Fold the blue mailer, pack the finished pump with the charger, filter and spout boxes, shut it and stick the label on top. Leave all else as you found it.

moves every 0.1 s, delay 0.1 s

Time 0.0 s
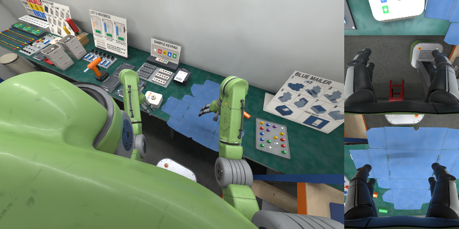C562 R559646324500600500411500546126t518426647i518574647m482574647r482426647e553611253 L451658349500600500589500454126t518574647i518426647m482426647r482574647e462616275

R500499499 L500499499
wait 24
B500501501
B501503505
B502505508
hold
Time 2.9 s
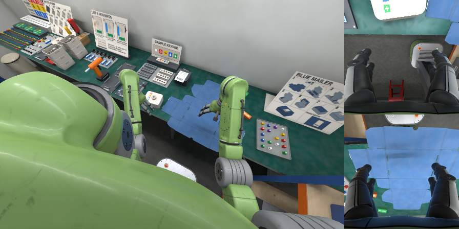C562 R559646325500600500411500546126t518426647i518574647m482574647r482426647e553611253 L451658349500600500589500454126t518574647i518426647m482426647r482574647e462616276

hold
hold
hold
R507501498501500500500t500503500i500497500m500497500r500503500 L510500503502512500500t500497500i500504500m500504500r500496500
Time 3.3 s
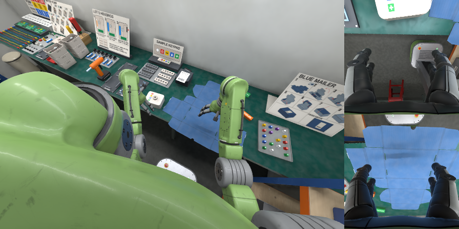C562 R559646324500600500411500546126t518426647i518574647m482574647r482426647e553611252 L451658349500600500589500454126t518574647i518426647m482426647r482574647e462616275

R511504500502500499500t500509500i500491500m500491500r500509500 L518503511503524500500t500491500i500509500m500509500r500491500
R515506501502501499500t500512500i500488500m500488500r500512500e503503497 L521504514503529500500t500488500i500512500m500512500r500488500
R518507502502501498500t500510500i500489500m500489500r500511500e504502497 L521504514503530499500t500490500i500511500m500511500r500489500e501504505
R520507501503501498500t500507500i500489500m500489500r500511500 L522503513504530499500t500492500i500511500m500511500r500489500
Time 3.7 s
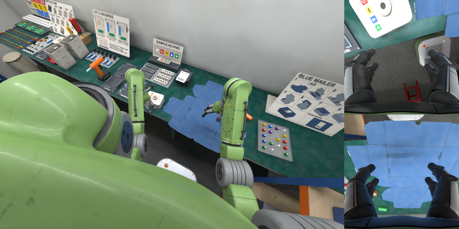C562 R564648325501600502412500547111t518437647i518563647m482563647r482437647e554613252 L458660354500600504567502426111t518564647i518437647m482437647r482563647e462619277

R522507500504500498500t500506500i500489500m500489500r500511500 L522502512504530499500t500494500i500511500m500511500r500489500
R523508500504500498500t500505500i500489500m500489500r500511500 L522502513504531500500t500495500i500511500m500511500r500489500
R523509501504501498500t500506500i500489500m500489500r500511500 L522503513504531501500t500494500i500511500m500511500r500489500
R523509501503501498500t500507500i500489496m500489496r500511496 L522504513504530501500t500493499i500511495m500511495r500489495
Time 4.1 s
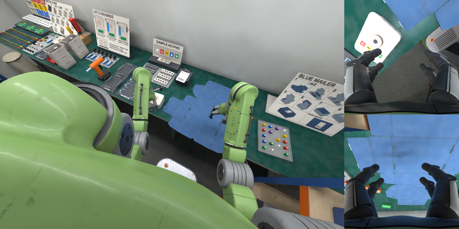C562 R574652326504600507412500547090t518444647i518550647m482550647r482450647e556616251 L468661361503600508527507404090t518556647i518450647m482450647r482550647e463621281

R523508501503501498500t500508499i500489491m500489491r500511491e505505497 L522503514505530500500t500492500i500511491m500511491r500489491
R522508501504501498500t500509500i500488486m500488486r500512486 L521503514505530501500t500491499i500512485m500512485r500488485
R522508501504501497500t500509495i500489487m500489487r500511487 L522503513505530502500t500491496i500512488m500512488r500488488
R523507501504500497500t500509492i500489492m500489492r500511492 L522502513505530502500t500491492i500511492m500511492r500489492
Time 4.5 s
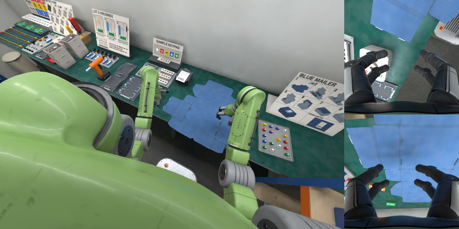C562 R584655327507599512413500549064t518454647i518535636m482535636r482465636e558618250 L478662367506599512481513403064t518545646i518465635m482465635r482534635e465624286

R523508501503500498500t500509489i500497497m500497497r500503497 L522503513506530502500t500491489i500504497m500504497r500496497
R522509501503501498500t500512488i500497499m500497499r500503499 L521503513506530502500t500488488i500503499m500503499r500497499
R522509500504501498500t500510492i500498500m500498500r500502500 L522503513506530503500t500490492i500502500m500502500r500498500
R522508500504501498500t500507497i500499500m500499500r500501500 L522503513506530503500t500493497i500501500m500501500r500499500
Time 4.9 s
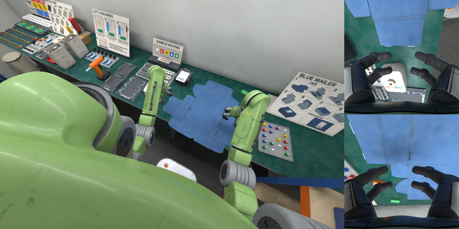C562 R594659328510598516413500549044t518468633i518528631m482528631r482472631e561621250 L488664373509598517439518423043t518531633i518472630m482472630r482528630e467626290

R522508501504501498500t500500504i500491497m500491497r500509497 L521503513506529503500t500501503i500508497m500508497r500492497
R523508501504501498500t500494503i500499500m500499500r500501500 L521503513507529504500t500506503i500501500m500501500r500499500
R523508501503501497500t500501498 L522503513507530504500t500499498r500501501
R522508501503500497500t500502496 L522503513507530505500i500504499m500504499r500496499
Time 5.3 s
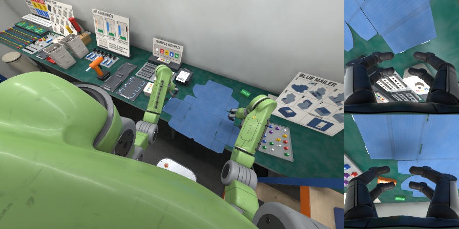C562 R604663329512597521414500550039t518468635i518523630m482523630r482477630e563624249 L497666380511597521411519459039t518532634i518477629m482477629r482523629e470627295

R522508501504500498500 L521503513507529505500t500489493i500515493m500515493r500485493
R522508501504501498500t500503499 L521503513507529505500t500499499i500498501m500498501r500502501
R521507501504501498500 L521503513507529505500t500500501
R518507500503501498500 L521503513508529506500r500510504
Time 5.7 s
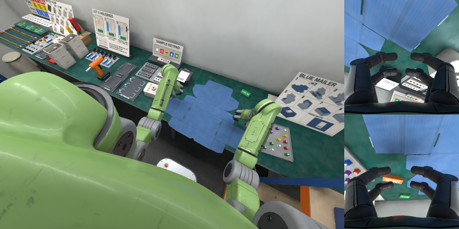C562 R614667330515595526414500551037t518473631i518526631m482526631r482474631e566625249 L507668386514596525401513505027t518525629i518482628m482482628r482519628e473628300

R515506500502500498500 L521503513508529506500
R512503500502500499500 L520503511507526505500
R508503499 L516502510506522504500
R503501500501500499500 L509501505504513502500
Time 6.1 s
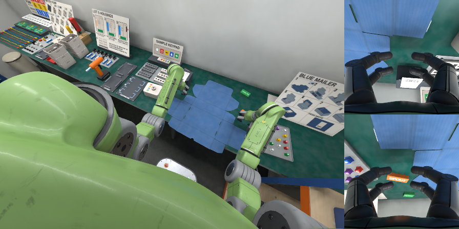C562 R621669331517594529414500551036t518474631i518526631m482526631r482474631e568626249 L516669392517594528411502545036t518526631i518474631m482474631r482526631e477627304

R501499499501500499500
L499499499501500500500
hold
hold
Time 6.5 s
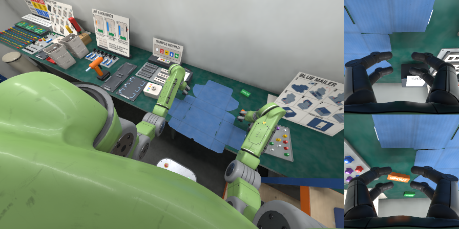C562 R621670331517594530414500551036t518474631i518526631m482526631r482474631e568626249 L518669393517594530414500551036t518526631i518474631m482474631r482526631e478627305

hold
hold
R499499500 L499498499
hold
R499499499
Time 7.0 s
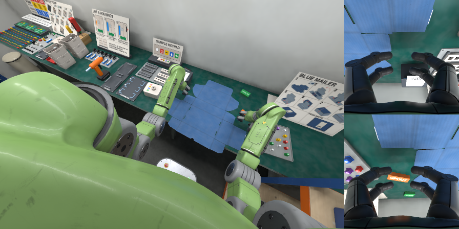C562 R621670331517594530414500551036t518474631i518526631m482526631r482474631e568626249 L517669393517594530414500551036t518526631i518474631m482474631r482526631e478627305

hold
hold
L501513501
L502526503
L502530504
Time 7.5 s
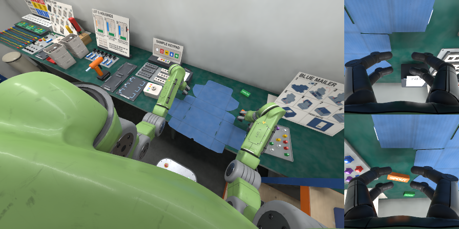C562 R621670331517594530414500551036t518474631i518526631m482526631r482474631e568626249 L518671394517594529414500551036t518526631i518474631m482474631r482526631e478627305

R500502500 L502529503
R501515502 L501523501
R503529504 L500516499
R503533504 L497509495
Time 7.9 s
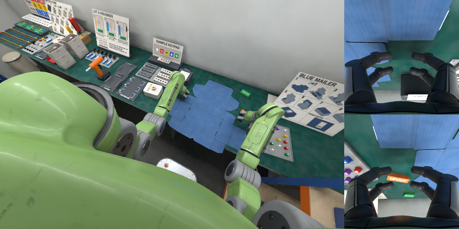C562 R622673331518594529414500551036t518474631i518526631m482526631r482474631e568627249 L519684395517594529414500551036t518526631i518474631m482474631r482526631e478629305

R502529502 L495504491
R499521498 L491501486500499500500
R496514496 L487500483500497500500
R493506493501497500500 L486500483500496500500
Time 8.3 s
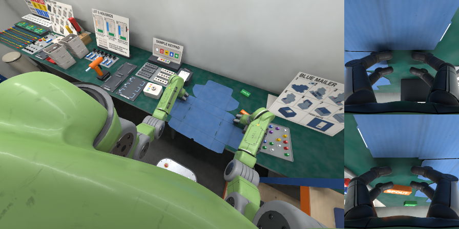C562 R622685333517594529414500551036t518474631i518526631m482526631r482474631e568629250 L516687392517594530414500551036t518526631i518474631m482474631r482526631e476631301

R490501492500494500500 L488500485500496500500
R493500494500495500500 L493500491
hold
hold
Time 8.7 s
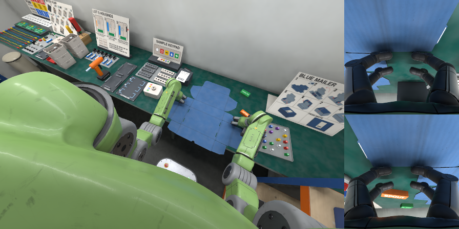C562 R619687331516594531411500546036t518474631i518526631m482526631r482474631e567631247 L512687386516594531411500546036t518526631i518474631m482474631r482526631e473634296

hold
R499485502500499500500t500497500i500503500m500503500r500497500 L502485503t500501500i500499500m500498500r500502500
R495472504499495499500t500492502i500510503m500508503r500492503 L504470506500501500500t500506500i500494500m500494500r500506500
R479475498496484498500t500489507i500514510m500514510r500486510 L508460508500506501500m500494500
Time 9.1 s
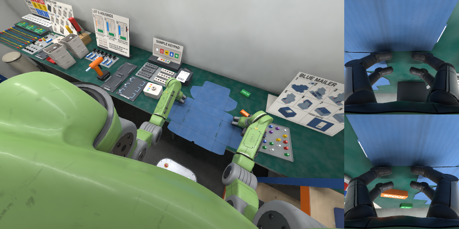C562 R619685331515594531411499545036t518474631i518526631m482526631r482474631e567630247 L512685387516594530411500546036t518526631i518474631m482474631r482526631e474633296

R462485490494474498500t500484515i500512514m500512514r500488514 L513457510500513502500
R453492486493470498500t500485513i500513511m500514511r500486511 L518458512500523504500
R451495485492469498500t500483508i500515507m500516507r500484507 L521462511500530505500
R452497485492469498500 L523465511500533505500
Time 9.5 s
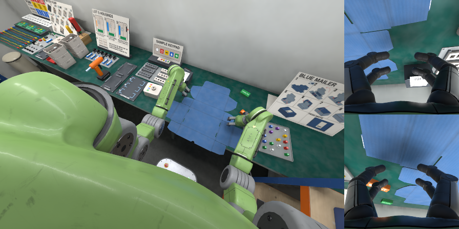C562 R605677328509596528401505514070t518456645i518542644m482542644r482458644e562629244 L518667391518594527423497563047t518532631i518468631m482468631r482531631e478626305

R452497485492469498500 L524468511499534505500
R451497485492468498500i500503500 L524468510499534505500
R451497485492469499500 L524468510500533505500
R451497484492469499500 L524467510501534505500
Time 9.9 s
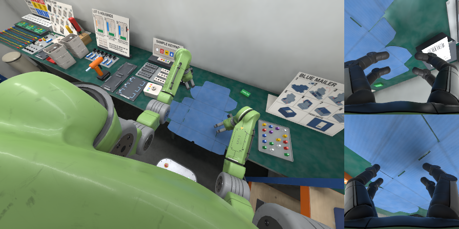C562 R584676321502598519406508467092t518445647i518554647m482554647r482446647e556628238 L529653396522596516464493593048t518532631i518468631m482468631r482532631e485615318

R451497484492468498500 L523467510501534505500
R451498485492469498500 L524468509500533505500
R453498486492471499500 L523469509500532505500
R463498488494476499500 L519473507501527504500
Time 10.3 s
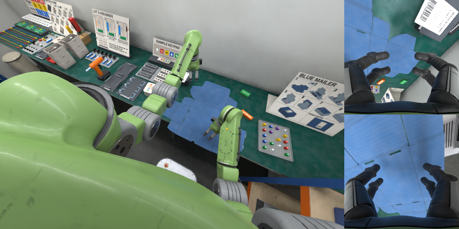C562 R563675315500600508432505427093t518445647i518554647m482554647r482446647e552626234 L539639401520598505516492598048t518532631i518468631m482468631r482532631e494598330

R474498491496483499500 L515479505501520503500
R485499494497491500500 L508488502501511502500
hold
R499500499
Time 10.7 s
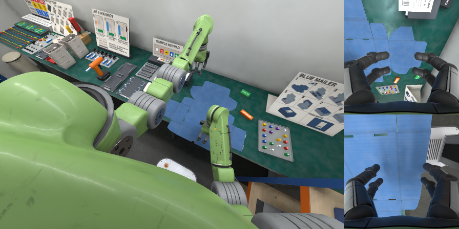C562 R551674311501600501453501412093t518445647i518555647m482554647r482446647e550624234 L546630403515599500546493589048t518532631i518468631m482468631r482532631e500584337

hold
R500502499
R501514500 L500500498
R503525500 L502501497
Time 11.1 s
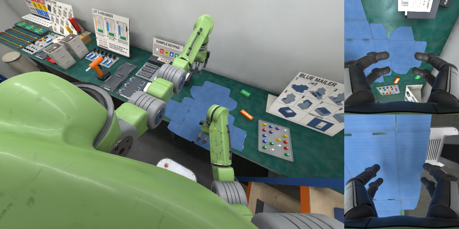C562 R551674311500600500454500411093t518445647i518555647m482554647r482446647e550624234 L546631403515599500546493588048t518532631i518468631m482468631r482532631e500584336

R503523500
R501516500502500500500 L500500498
R500508498504500498500
R499502497507500496500
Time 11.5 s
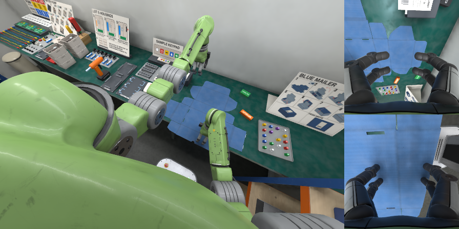C562 R552684311500600501454501411093t518445647i518555647m482554647r482446647e550628233 L546631403515599500546493589048t518532631i518468631m482468631r482532631e500585336

R498499496510500495500
R498499496512500494500e500503475
R498500495513500493500e501502472
R498500495514500492500
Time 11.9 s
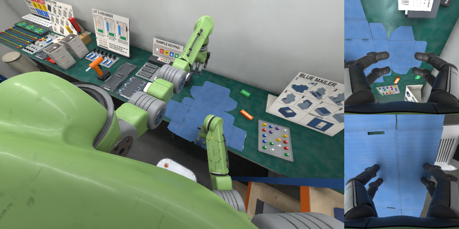C562 R552684311507599514454515412093t518445647i518555647m482554647r482446647e550629225 L546631403515599500546493589048t518532631i518468631m482468631r482532631e500585336

R498500496515500492500
R499500496515500492500
R499500496514500493500m500500499
R498501496513500493500
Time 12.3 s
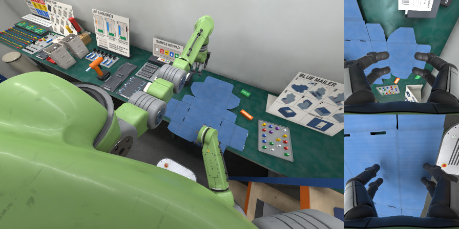C562 R551683310518592534457538418093t518445647i518555647m482555647r482446647e552631212 L546631403515599500546493589048t518532631i518468631m482468631r482532631e500585336

R499501496512500494500m500499500
R499501497510500495500
R499501498507500496500
R499500499505499497500
